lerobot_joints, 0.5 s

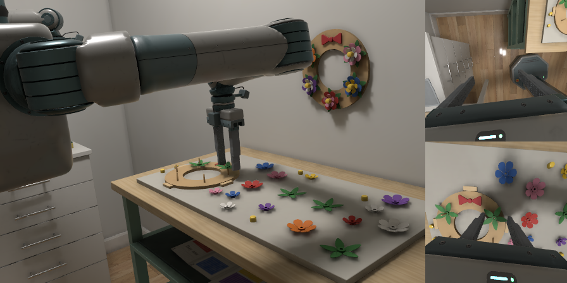R joints 92 23 -102 99 -90 79 -93, 592 -62 60, 0 0 -100, -19 -98 0, 65. L joints 17 113 -5 129 115 -86 34, 353 475 274, 0 0 -100, 0 -100 0, 128. Torso joints 681. Base. Camera -174 -881 401, 64 73 -23, 74 -67 -9
{"right_j1.pos": 92.3, "right_j2.pos": 22.7, "right_j3.pos": -101.9, "right_j4.pos": 99.0, "right_j5.pos": -89.7, "right_j6.pos": 78.9, "right_j7.pos": -93.2, "right_grip.pos": 51, "left_j1.pos": 17.3, "left_j2.pos": 112.8, "left_j3.pos": -5.1, "left_j4.pos": 129.0, "left_j5.pos": 115.2, "left_j6.pos": -86.3, "left_j7.pos": 33.7, "left_grip.pos": 100, "t1.pos": 681.0, "forward.pos": 0.0, "left.pos": 0.0, "turn_left.pos": 0.0}

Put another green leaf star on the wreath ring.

{"right_j1.pos": 91.2, "right_j2.pos": 22.4, "right_j3.pos": -103.5, "right_j4.pos": 98.5, "right_j5.pos": -90.9, "right_j6.pos": 76.9, "right_j7.pos": -93.1, "right_grip.pos": 50, "left_j1.pos": 17.4, "left_j2.pos": 112.8, "left_j3.pos": -5.1, "left_j4.pos": 129.0, "left_j5.pos": 115.2, "left_j6.pos": -86.4, "left_j7.pos": 33.7, "left_grip.pos": 100, "t1.pos": 680.6, "forward.pos": 0.0, "left.pos": 0.2, "turn_left.pos": 0.0}
